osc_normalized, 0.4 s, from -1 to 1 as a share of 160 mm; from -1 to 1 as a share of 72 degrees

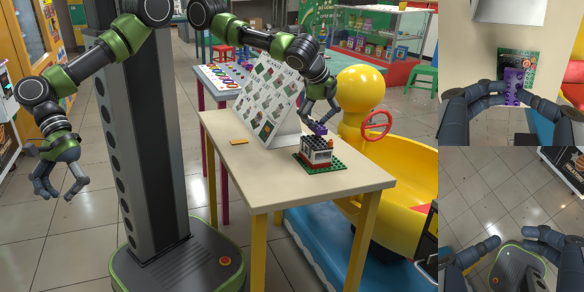R 188 -381 120, 25 -34 -91, -86 -51 -4, 30, tips 0 -24 130, 12 23 131, -12 23 131. L 383 325 133, 0 0 -100, 49 87 0, 14, tips 0 16 130, 12 -15 131, -12 -15 131. Base. Camera 861 -494 542, -67 58 -46, 67 74 -3

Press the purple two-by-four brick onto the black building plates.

[0.003, 0.002, 0.000, 0.000, 0.000, 0.000, 0.52, 0.000, 0.000, 0.000, 0.000, 0.000, 0.000, 0.000, 0.000, 0.000, 0.001, 0.000, -0.007, 0.000, 0.000, 0.000, 1.00, 0.000, 0.000, 0.000, 0.000, 0.000, 0.000, 0.000, 0.000, 0.000, 0.000, 0.000, 0.000]
